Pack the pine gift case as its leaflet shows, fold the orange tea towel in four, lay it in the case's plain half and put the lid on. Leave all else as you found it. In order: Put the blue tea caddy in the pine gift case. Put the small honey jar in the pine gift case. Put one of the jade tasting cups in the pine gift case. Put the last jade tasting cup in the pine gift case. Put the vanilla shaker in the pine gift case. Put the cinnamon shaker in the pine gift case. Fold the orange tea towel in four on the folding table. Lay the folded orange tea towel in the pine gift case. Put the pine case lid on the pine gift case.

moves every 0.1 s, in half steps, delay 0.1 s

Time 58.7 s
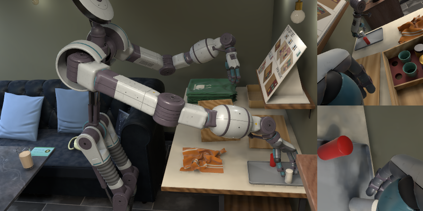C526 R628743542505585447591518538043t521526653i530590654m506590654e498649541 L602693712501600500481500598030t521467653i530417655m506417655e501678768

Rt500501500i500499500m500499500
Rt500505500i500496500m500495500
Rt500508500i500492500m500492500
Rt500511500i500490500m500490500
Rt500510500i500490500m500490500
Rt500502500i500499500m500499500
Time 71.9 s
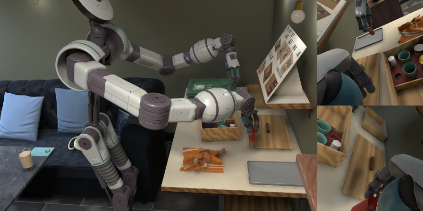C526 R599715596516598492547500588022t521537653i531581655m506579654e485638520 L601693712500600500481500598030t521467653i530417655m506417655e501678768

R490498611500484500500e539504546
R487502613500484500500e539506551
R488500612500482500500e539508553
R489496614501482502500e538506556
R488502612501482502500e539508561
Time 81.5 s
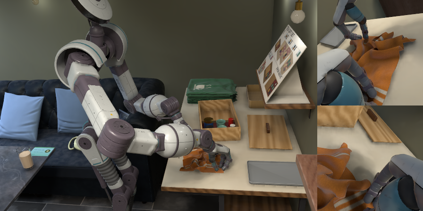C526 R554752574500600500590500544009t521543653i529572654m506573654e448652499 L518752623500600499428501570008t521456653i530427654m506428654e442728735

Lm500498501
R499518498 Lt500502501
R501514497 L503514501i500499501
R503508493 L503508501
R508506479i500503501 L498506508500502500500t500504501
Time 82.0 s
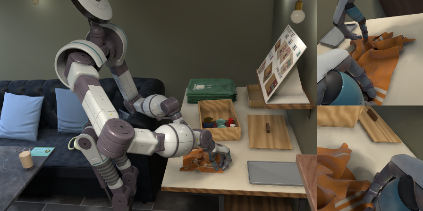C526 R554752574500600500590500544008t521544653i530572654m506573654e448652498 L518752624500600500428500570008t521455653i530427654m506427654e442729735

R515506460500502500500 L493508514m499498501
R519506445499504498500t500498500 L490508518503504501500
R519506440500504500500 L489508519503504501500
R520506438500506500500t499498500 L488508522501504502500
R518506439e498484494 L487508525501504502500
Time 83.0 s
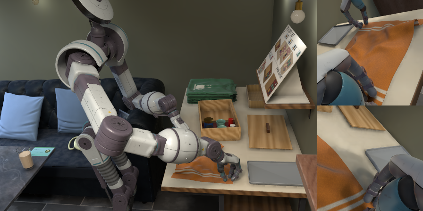C526 R562752552500600500592500539011t521542653i530573655m506573654e446647496 L514752632500600500432501573010t522457653i531426654m506426654e439726746

R499488491 L498488504t500497499i499501499m500501499
R494470499 L500468500t500492498i499503499m500503499
R488452503t500499500i500500499m500502500 L505452497t500491498i500504499
R468448513500496500500t500496500i501503499m500505500 L515448493500504500500t500502500i500496501m500494501
R445454518499492503500t500493500i501507499m500508500e463468479 L521452489500506500500t499522502i500480502m500485501
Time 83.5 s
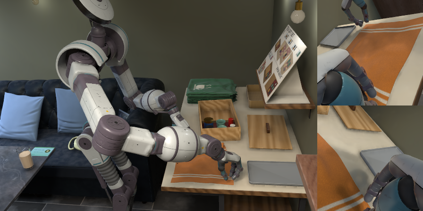C526 R561746550501600500592499538012t521542653i529575655m506574654e444644494 L514746632500600500433500574003t522452651i529428653m506429654e442726745

R428462525499490503500t500490500i500510500m500510500e452468476 L530458483501508502500t499533502i500476502m500471501
R417464527501488502500t500489500i500511500m500511500e443472474 L538462481501508502500t500529501i500478500
R408470530501488502500t500488500i500511500m500511500e437476476 L539466480500508500500t500517500i500486500m500484500
R408468530501488502500t500488500i500511500m500511500 L539468480500508500500
R412464530501488502500t500488500i500511500m500511500 L539464480500510500500i500496500
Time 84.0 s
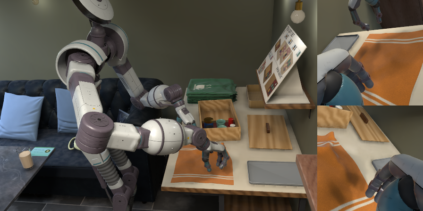C526 R541734557501600499588500547042t521527653i530590655m506590654e427636487 L523734627500600500438500579065t521485653i530400655m506399655e458724739

R414470529502488503500t500489500i500511500m500511500 L536468482500508500500
R426476526502488503500i500507500 L530474483500506500500
R440478522501490502500 L525478487500506500500
R459486514 L518486491
R475492509501498502500 L511492495500502500500
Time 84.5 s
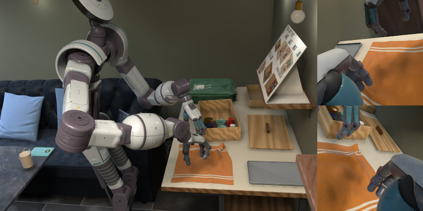C526 R523727563501600499583500555067t521515653i530602655m506602654e416632484 L530726623500600500443500582068t521487653i530398655m506398655e467721734

R490498506501498502500 L505496497
R497500502
hold
hold
hold
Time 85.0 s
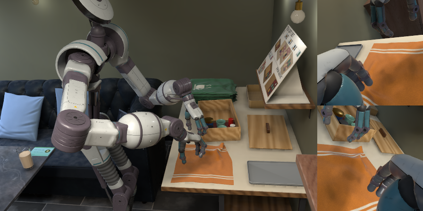C526 R520725564500600500583500556067t521514653i530602655m506602654e414631484 L532725623500600500444500583068t521487653i530398655m506398655e469721733

hold
L498502501
hold
L500502500
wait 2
R503506498500506500500 L504506500500494500500
R510512496500516500500 L510512501500486500500
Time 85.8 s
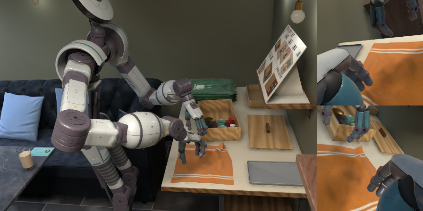C526 R520726564500600500584500555067t521514653i530602655m506602654e414631484 L532726623500600500443500582068t521487653i530398655m506398655e468721733

R516520495500526500500 L515520502500474500500
R520524494500534500500 L523524502500466500500
R523526492499538498500e518522505 L525528503500462500500
R523528492499538498500e521524508 L525528503500462500500
R523528492499538498500 L524528501502462499500
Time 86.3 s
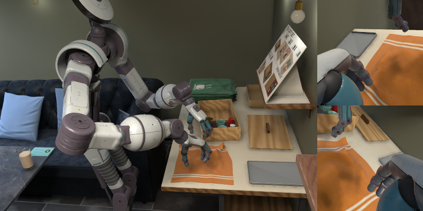C526 R524731562500600500595500532067t521514653i530602655m506602654e416635485 L537731623499600500424500565068t521487653i530398655m506398655e463724729

R525528494499540498500 L527526502502462499500
R523528492499540498500 L525530503502462499500
R522528493499538498500 L525528503501460497500
R520526494499538498500 L523526502501460497500e490506473
R517528496499536498500 L517528501502464499500e504498488
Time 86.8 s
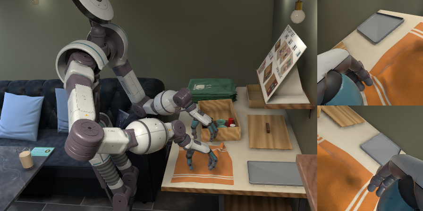C526 R530738561500600501600500498067t521514653i530602655m506602654e422643487 L544738624499600499406500535068t521487653i530398655m506398655e457728719

R517538496497528499500 L517540504502474499500e503498498
R512550497497516499500 L515550502502486499500e493502500
R506552498 L507552500500494500500e486506504
R502542499 L502540499
R500530500 L498530501
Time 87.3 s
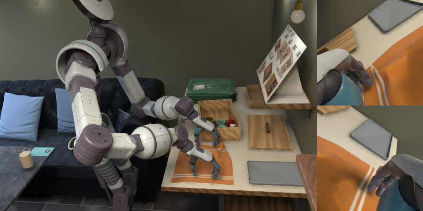C526 R533749560500600500598500481067t521514653i530602655m506602654e427652491 L547749624499600500402499519068t521487653i530398655m506398655e456729718

R498524501 L498524501
hold
L498512501
L501512502501500502500
Rt501499500
R499510498 Lm499500501
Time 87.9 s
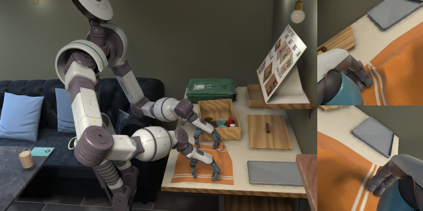C526 R533752560500600500598500481067t521514653i530602655m505602654e428654492 L547752624501600500402501519068t521486653i530398655m506398654e454729718

R500512500m501500501 L500514500
R500514500t501502500i500498500m500499501 L500516500t500498500i500501500m499501501
R500516500t501503500 Lt500497500
Rt501510500i500494500m500498500 Lt501488499i500507499m500503500
Rt502517498i500490499m500495499 Lt501481498i500512499m500506499
Rt502521498i500488499m501493499 Lt502477497i500514498m500508499
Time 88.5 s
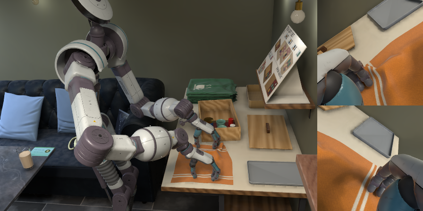C526 R533752560500600500598500481062t520517653i530598654m505601654e428654492 L546752624500600500402500519058t521480653i530403654m506400654e454729718

R502516499t503522497i500487498m500493499 L503516498t502480498i500512499m500509500
Rt502518498i500488499m500493500 Li500511499m500508500
R500514500i500489499m500493500 Lt500496500m500507501
R498514501t500505500 L499514498t499501501m500505501
Rt500499501i500495500m500496501 L499514498t499504501i500503500
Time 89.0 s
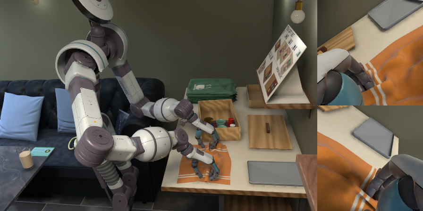C526 R534752560501600500598499481028t523540650i530587653m506590653e428654492 L547752624501600499402501519028t523461651i529413653m506411653e454729718

R498514501m500497501 L498514497i500501501
R498514501t500495502i500498501 Lt500506502i500499501
Rt500497501i500497500m500498500 L498516497t499509502i500497501m500499501
R497516502t500498501i500497500m500498500 L498516497t500507502m500498501e507498507
R498516504t500497501 Lt500501501i501500501m500500501e514494515
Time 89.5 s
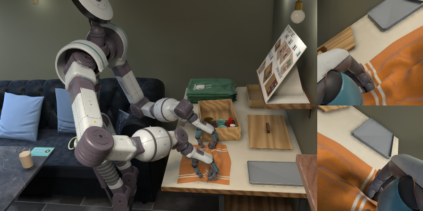C526 R534752561502600500598498481025t522540651i529584654m506586653e428655492 L547752623501600499402501519028t522463651i529415653m506413653e454729718

Rt500496501i501499500 Lt501496500i501504500m500501501
Rt500497501i501498500m500499501 Lt501492499i500507499m500503500
Rt501502500i500495499m500498500 L498518497t502485496i500511498m500505499
Rt502508498i500491498m500496499 Lt501486496i500510498m500506499
R497516502t502512497i500489498m500495499 L498516497t501489497i500508499
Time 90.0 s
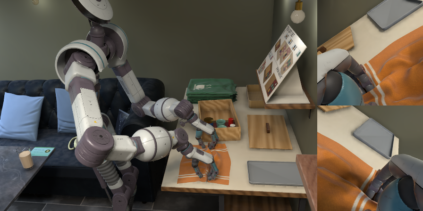C526 R534752561501600500598499481019t520542651i529579653m506583653e428655492 L547752623501600499402501519009t523451649i530424652m506419652e456728719

Rt503512497i500491498m500495499 Lt500494499i500506499m500503500
R501514502t502509498 L498514497t500496499m500503500
Rt501505499i500495499m500497500 Lt500495499i500505499m500503500
Rt500504499 Lt501494498i500505499m500503500
R497512502t500505499i500495500m500497501 L497514495i500506499
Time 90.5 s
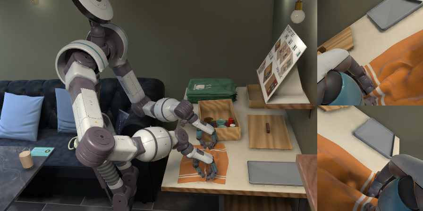C526 R534753561501600500598499481002t523552648i529572651m506576651e429655492 L547752623501600499402501519002t522447649i529427652m506424652e456728719

R498514504 Lt501493498m500503500
Rt501506498i500494499m500497500
Rt501508498i500493498m500497500 Li500506498
Lt501491497i500507498m500502500
Ri500492498 Lm500502500
R498514501t501509497m500498500
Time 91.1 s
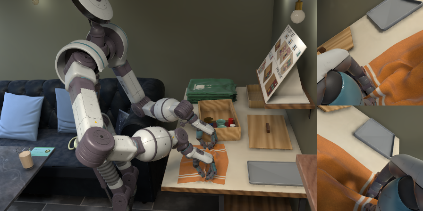C526 R534752562501600500598499481000t523552649i529571652m506572652e429655492 L547752622501600499402501519001t522448649i529428652m506426652e456728719

R498506501i500491498 L497508499m500502500
R498498501 L497498499i500508498
R498486501i500490497m500498499e504486495 L499486498m500502500
R500472500t501511497 L501472497t501490497m500503500
R503462501i500490497m500498500 L503462498
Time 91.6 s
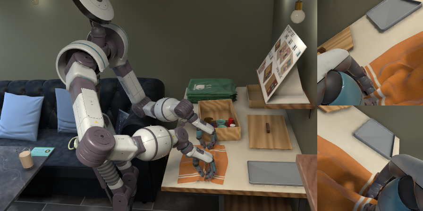C526 R534750562501600500598499481000t523552650i530571653m506571652e429654492 L547750622500600500402500519000t522448650i530428653m506426653e457729718

R506462498t501511496m500498500 L507462500t501489496i500508497
R512456497t501511495i500489496m500497499 L513456499t501489496i500509497m501504499e539484501
R520448494t501512495i499488496m500497499 L519448497i500510497e565472516
R531444492501500502500 L531444497t501488496e569470508
R537448491t501512496 L538450497e556476491
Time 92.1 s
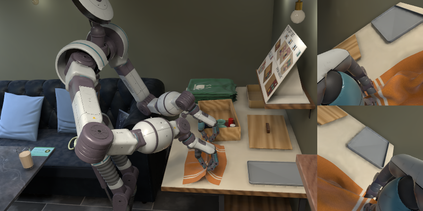C526 R537737561501600500598499481000t522552650i530571654m506569652e429649490 L550737621501600500402501519000t522448650i530428653m506428653e465725718

R546450487 L549452495
R556450483m500497499 L557450492t501487495m500504498
R563458484t502513495i500488496 L563456491i499511496e562468482
R567460483 L568462492e577454501
R561464485 L567466493e570456503
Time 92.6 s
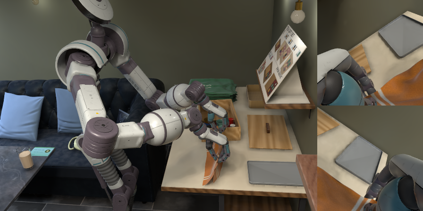C526 R551724557500600500598500481000t522552651i530571654m505569652e435645491 L564724619500600500402500519000t522448651i530428653m506428653e480718713

R554468487 L558468494
R537480491i499488495e526490507 L537480495
R523486492 L524484497
R510492496
R502502499
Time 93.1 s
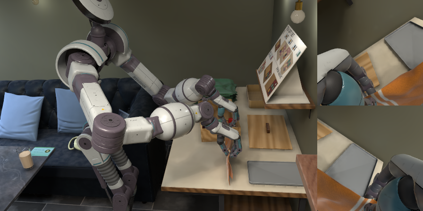C526 R562718554500600500598500481000t522552651i529571654m505569652e443642493 L576717618500600500402500519000t522448651i530428653m506428653e493710712

hold
hold
hold
hold
R498504501 L500502500
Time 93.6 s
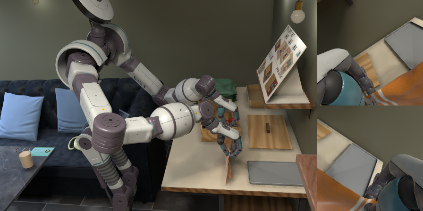C526 R562718554500600500598500481000t522552651i529571654m505569652e443642493 L576718618500600500402500519000t522448651i530428653m506428653e493710712

R498504501 L500504500
R498504501
L500502500
hold
hold
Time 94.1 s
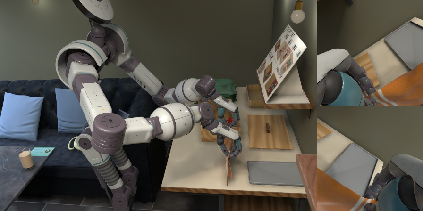C526 R562718554500600500598500481000t522552651i529571654m505569652e443642493 L576718618500600500402500519000t522448651i530428653m506428653e493710712

hold
hold
hold
hold
hold
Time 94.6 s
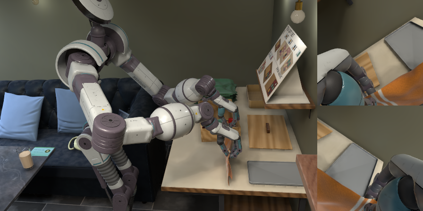C526 R562718554500600500598500481000t522552651i529571654m505569652e443642493 L576718618500600500402500519000t522448651i530428653m506428653e493710712

hold
hold
hold
hold
hold
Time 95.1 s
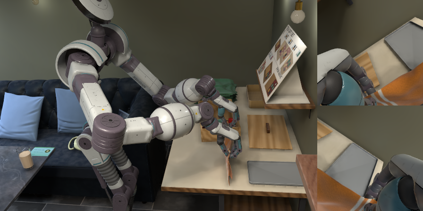C526 R562718554500600500598500481000t522552651i529571654m505569652e443642493 L576718618500600500402500519000t522448651i530428653m506428653e493710712

hold
hold
hold
hold
hold
hold
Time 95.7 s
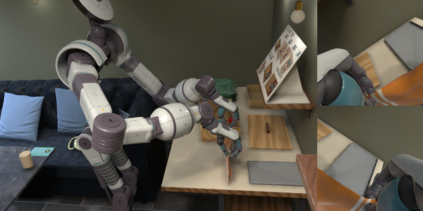C526 R562718554500600500598500481000t522552651i529571654m505569652e443642493 L576718618500600500402500519000t522448651i530428653m506428653e492710712

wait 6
R494508502 L494508502
R485516502 L485516502
R473530506 L472530504
R461538506 L459538507
R447544510 L447542510
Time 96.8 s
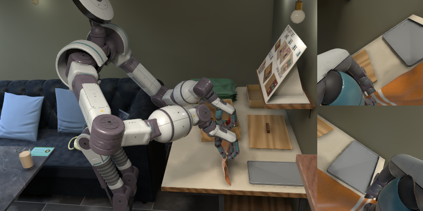C526 R558723555500600500598500481000t522552651i529571654m505569652e441643493 L572722619500600500402500519000t522448651i530428653m506428653e490712713

R438540511 L439540513
R430528514 L431528515
R424518515e457494485 L424518515e457520532
R421512515e455490486 L421512515e458518531
R421512515e455492486 L421512515e457518530
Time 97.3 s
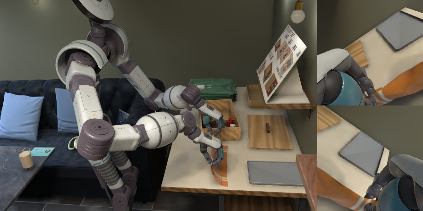C526 R541730558500600500598499481000t522552651i529571654m505569652e431645490 L555730622500600499402500519000t522448651i530428653m506428653e478719720

R420518516e455496489 L420516516
R423520516500500500500e457496489 L423518516
R427522516500500496500 L426522514500500496500
R430528514498500489500 L430528514500500488500
R434532511496500483500 L434530511498500482500
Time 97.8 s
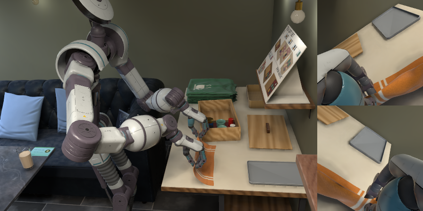C526 R521735562503600500598497481000t522552651i529571654m505569652e419644487 L535735626503600499402503519000t522448651i530428653m506428653e465724729

R437536512496500479500 L437534512496500479500
R439540513495500477500 L439542513495500477500
R443542511496500474500 L444544512497500476500e430500554
R445544511496500474500 L444544509497500476500e435498551
R450544511495498477500 L449540509495500477500
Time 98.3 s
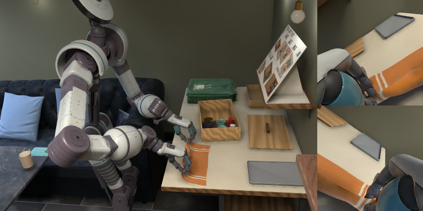C526 R506744565523597496595477481000t522552651i529571654m505569652e407648487 L520744629522597496404523519000t522448651i530428653m506428653e447726741

R460536509496498483500 L459534507496500483500
R474522504497500488500i500488496 L475522506497500488500t501488496i500511497m500503499
R488510503t501503498i500497498m500504500 L489510502t500498499i500503499m500497500
R497504502t500483502i500513501m500515502 L496504500t499517502i500488501m499485501
R503498501t500470503i500518501m500522502 Lt499530502i500478501m500481501
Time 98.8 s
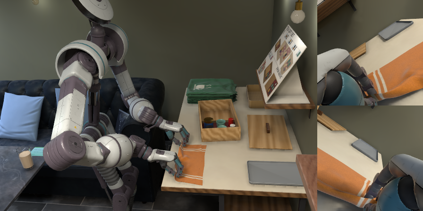C526 R499750567534594493592466482000t522552650i530571654m505571653e402653488 L513750631533594493408534518001t522448651i530428654m506426653e435725749

R502498499t499469503i500521501m501517501 L503498501t499531502m500484501
R500496500i500516500m500514500 L500496500t500519501i500486500m500489501
R497498499t499486500i500509500 L498496501t500512501
R499490498t500489500 L500490500t500509501
R500478500t500490500 L502478499t500508500
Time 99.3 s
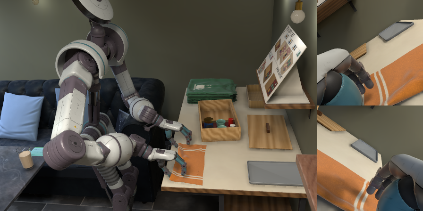C526 R499749567533594493592466482051t521523653i530595655m506595654e402653488 L513748631533594493408534518052t522478653i530405655m506405655e436725748

R503458501t500496500 L503458498t500503500e515500493
R504448500500498500500t500502500 L506446498500502500500t500498500e523500492
R510452501499490503500t500504500 L511452495503510501500e536494501
R515468502497480507500 L515470493505520504500t500497500
R522478498496470509500 L523480492507530507500
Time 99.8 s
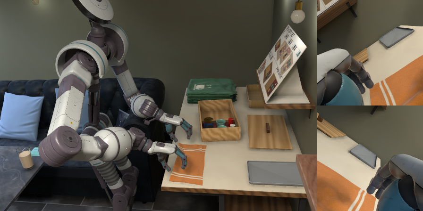C526 R501738567532595494594467489056t521519653i530596655m505596654e400645486 L515737629532594493409533525056t521481653i530404654m506405655e443724748

R525490498498464511500 L526490493508536509500
R525492498498464511500 L530490491508536509500
R524492501496464509500 L530490488508536509500
R526490500495462510500e513470494 L530490488505538508500e583456530
R528492499496462512500 L530492488505538508500e583450530
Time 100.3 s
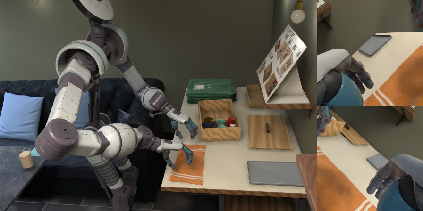C526 R507735567524597499595476521056t521520653i530596655m505596654e400637484 L521735626523597492420524555055t521480653i530404654m506405655e462716755

R531490499498464511500 L531492490506538510500
R527490502498464511500 L530490488506538510500
R526492500496462512500 L530494488506536510500
R527492502496462512500 L530492488506536510500
R528490503498464511500 L531492490506536510500
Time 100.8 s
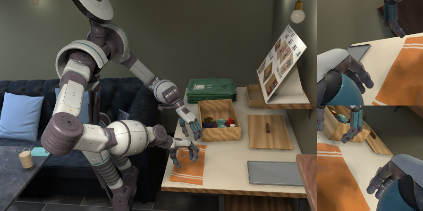C526 R513733568516599501586486549056t521520653i530596655m505596654e406633483 L528733624514599493438515577055t521480653i530404654m506405655e478706758

R528492503498464511500 L531492490506536510500
R527492502496466512500 L529492486506536510500
R527492502496466512500e568464506 L529490486506536510500
R527492502496464512500 L529490486506536510500
R527490502496464512500 L530492488506534510500
